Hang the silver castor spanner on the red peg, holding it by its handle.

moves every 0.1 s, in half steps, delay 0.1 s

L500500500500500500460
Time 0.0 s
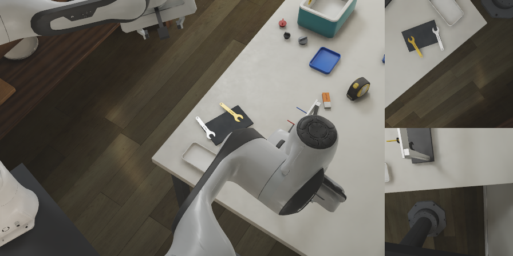C558 R545750362499599513575509434080e468690264 L469740473510599494403508476080e362695413

L504510498500506500460
L508524496499518497460
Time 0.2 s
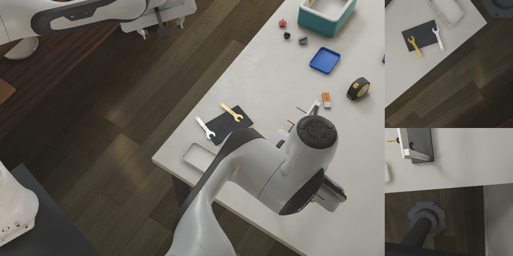C558 R545750362499599513575509434080e468690264 L469740473510599494403509477080e362695413

L514548493501534496500
L521566490500548493460
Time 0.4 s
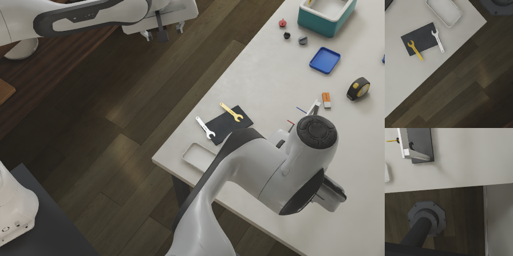C558 R545750362499599513575509434080e468690264 L471743472511599493401510486059e362695413

L525578488500556493478
L526582491500560493500
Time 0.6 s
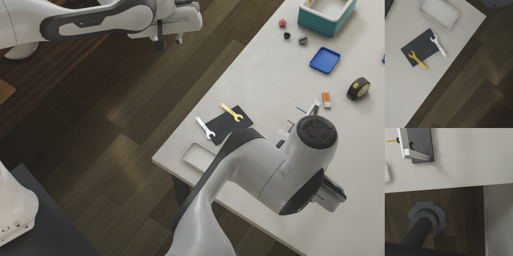C558 R545750362499599513575509434080e468690264 L473751471512599490401512507040e364695414

L524580490500560490500
L525578488501560488500
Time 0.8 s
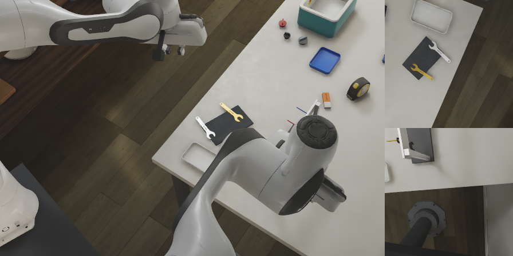C558 R545750362499599513575509434080e468690264 L476760470512599487406515530026e366697416

L522576488503560488500
L521576490503560488500
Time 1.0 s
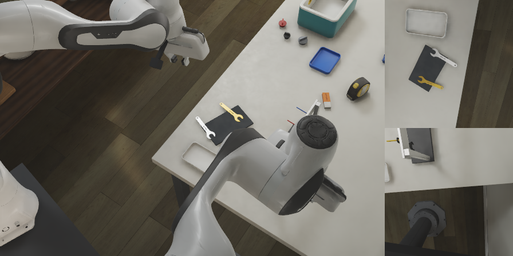C558 R545750362499599513575509434080e468690264 L479769469513598485417519552026e368698417

L519574489502560487500
L519572489503560485500
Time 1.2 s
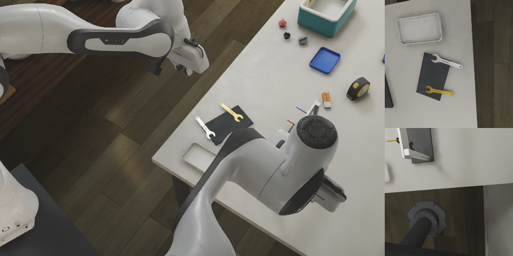C558 R545750362499599513575509434080e468690264 L481777468513598483432522570026e371699419

L517572490505560486500
L517570490505558486500
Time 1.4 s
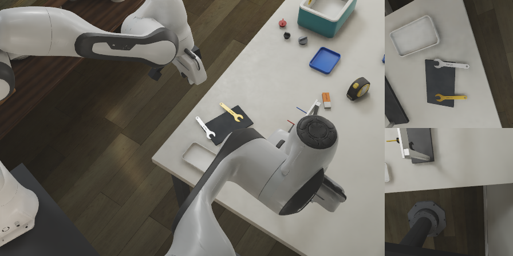C558 R545750362499599513575509434080e468690264 L483785466514597480452524584026e374701421

L516568491504558483500
L517566490505560482500
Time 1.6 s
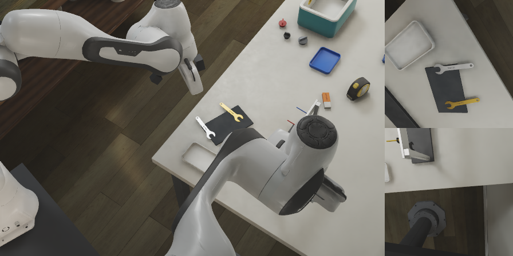C558 R545751362499599513575509434080e468690264 L485793465515597479474525593026e376704424

L514566490507560483500
L514564490507560483500
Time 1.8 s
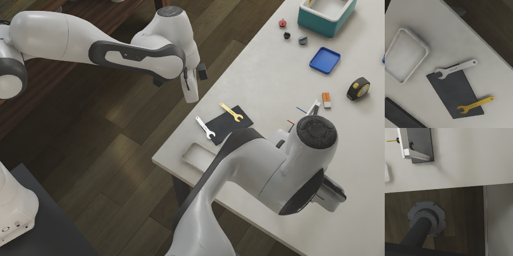C558 R545750362499599513575509434080e468690264 L487801464516596477499524597026e379706426

L511562491505560482500
L510560492505558482500
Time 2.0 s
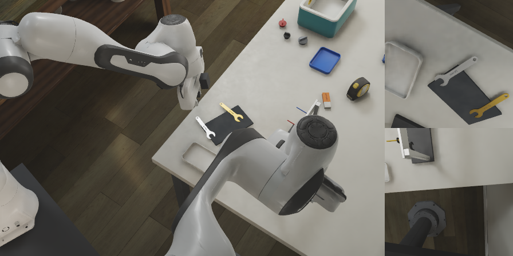C558 R545750362499599513575509434080e468690264 L488808463516595475524520595026e381709429

L508558491507558483500
L508558491508560481500
